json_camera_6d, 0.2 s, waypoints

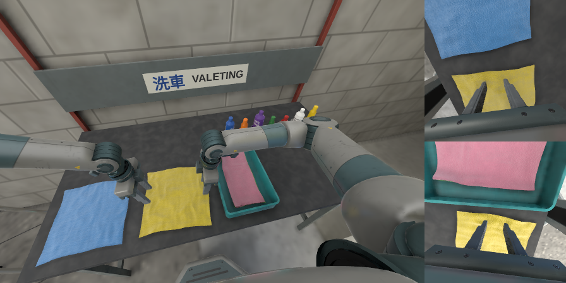R -31 183 679, -13 67 73, 15 74 -66, 47. L -261 211 656, 14 64 75, -16 -74 66, 49. Base. Head -12 48. Camera 685, 0 -67 -75
{"right": {"position": [-0.031, 0.183, 0.679], "rotation": [0.980, -0.025, 0.199, 0.152, 0.738, -0.658], "gripper": 0.047}, "left": {"position": [-0.261, 0.211, 0.656], "rotation": [-0.978, 0.211, 0.004, -0.156, -0.737, 0.657], "gripper": 0.049}, "base": [0.000, 0.000, 0.000], "head": [-0.209, 0.837]}

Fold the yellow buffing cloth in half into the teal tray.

{"right": {"position": [-0.035, 0.200, 0.695], "rotation": [0.980, -0.022, 0.197, 0.149, 0.739, -0.657], "gripper": 0.047}, "left": {"position": [-0.265, 0.229, 0.672], "rotation": [-0.978, 0.208, 0.004, -0.155, -0.740, 0.655], "gripper": 0.049}, "base": [0.000, 0.000, 0.000], "head": [-0.209, 0.836]}
